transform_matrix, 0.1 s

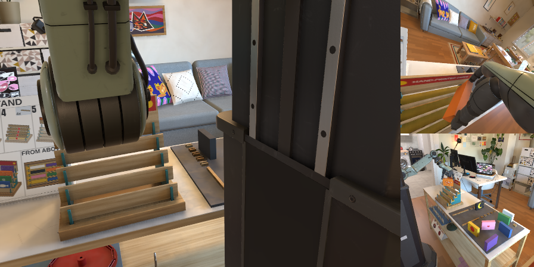R -21 -556 288, 1 0 -100, -76 -65 0, 74, tips 20 -9 149, 19 114 150, 8 55 76, -13 52 67. Base. Camera 112 200 469, -40 -85 -35, -90 44 -4
matrix: 0.645 -0.764 0.005 -0.021 -0.764 -0.645 -0.001 -0.556 0.004 -0.004 -1.000 0.288; gripper: 0.074; thumb: 0.020 -0.009 0.149; index: 0.019 0.114 0.150; middle: 0.008 0.055 0.076; ring: -0.013 0.052 0.067
base: 0.000 0.000 0.000

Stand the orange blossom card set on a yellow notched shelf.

matrix: 0.452 -0.892 -0.003 -0.034 -0.892 -0.452 0.000 -0.562 -0.002 0.002 -1.000 0.286; gripper: 0.059; thumb: 0.020 0.017 0.153; index: 0.021 0.086 0.152; middle: 0.008 0.054 0.076
